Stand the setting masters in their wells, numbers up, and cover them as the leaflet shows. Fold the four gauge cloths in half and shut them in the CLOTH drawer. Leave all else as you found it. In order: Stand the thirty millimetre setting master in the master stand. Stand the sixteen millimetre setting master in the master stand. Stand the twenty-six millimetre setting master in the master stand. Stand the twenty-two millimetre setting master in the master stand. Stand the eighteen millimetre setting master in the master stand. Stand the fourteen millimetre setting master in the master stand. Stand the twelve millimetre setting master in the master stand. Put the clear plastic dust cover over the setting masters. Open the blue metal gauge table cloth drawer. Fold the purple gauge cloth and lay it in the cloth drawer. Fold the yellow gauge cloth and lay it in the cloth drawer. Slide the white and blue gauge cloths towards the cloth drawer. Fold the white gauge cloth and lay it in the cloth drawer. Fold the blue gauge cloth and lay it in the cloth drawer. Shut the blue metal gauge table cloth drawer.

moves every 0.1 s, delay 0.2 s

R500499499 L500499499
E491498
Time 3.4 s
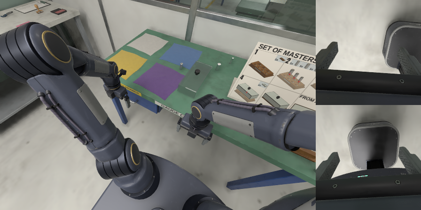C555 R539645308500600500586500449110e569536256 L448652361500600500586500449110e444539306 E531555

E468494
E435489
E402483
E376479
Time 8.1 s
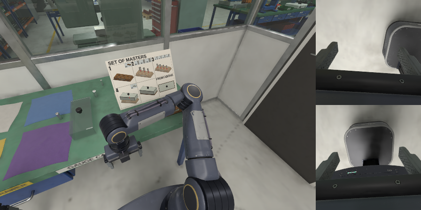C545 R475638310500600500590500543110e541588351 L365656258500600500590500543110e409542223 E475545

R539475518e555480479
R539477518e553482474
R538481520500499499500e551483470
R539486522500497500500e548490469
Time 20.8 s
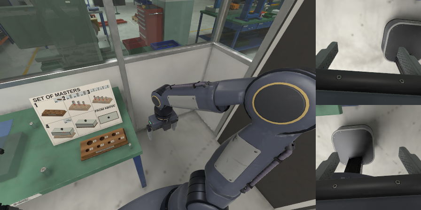C545 R506636337500600500590500543110e552536289 L364655258500600500590500543110e408542223 E475545

B500493501
B500495504
B500491511
B500482521
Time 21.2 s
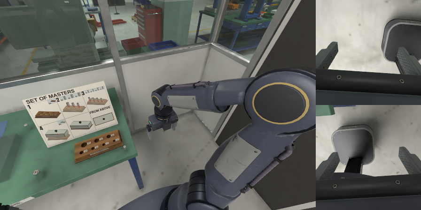C545 R507636337500600500590500543110e552536289 L365656258500600500590500543110e408542224 E475545

B501473530
B502465538
B502459546
B502452554
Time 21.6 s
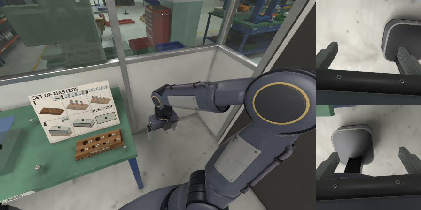C545 R507636337500600500590500543110e551536287 L365655258500600500590500543110e406542224 E475545

B502448559
B503443564
B504437571
B505434573
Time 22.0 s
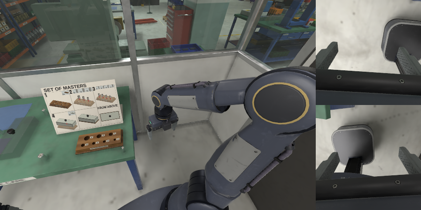C545 R507636337500600500590500543110e553536290 L365656258500600500590500543110e409542224 E475545

B505430577
B505430578
B505428580
B505429580
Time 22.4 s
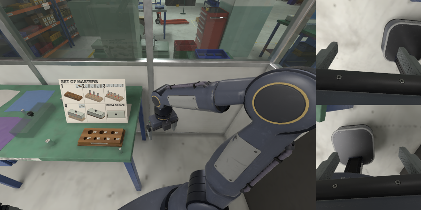C545 R507636337500600500590500543110e550536286 L364655258500600500590500543110e404542225 E475545

B505431577
B505433575
B504435573
B504439569
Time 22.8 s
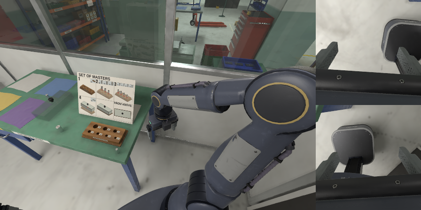C545 R507636337500600500590500543110e550536286 L364656258500600500590500543110e405542225 E475545

B503445561
B503450556
B502454551
B501462542
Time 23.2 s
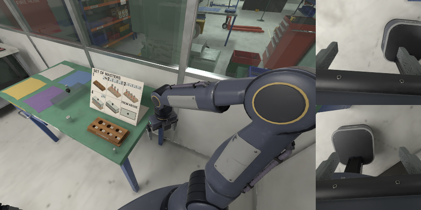C545 R507636337500600500590500543110e552536289 L364655258500600500590500543110e408542223 E475545

B501469535
B501477526
B500485516
B500493507
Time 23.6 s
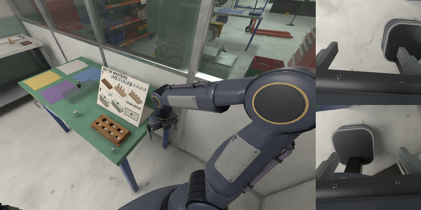C545 R506636337500600500590500543110e551536288 L364655258500600500590500543110e407542223 E475545

B502495502
B505489500
B509479500
B513469500
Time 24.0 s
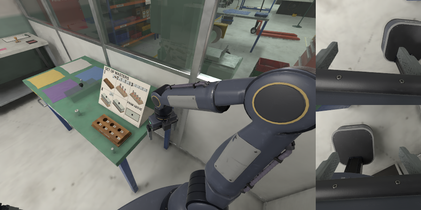C545 R507636337500600500590500543110e552536289 L365656259501600500590499543110e409542223 E475545

B517461500
B520453500
R501500500 B522447501
B524443501
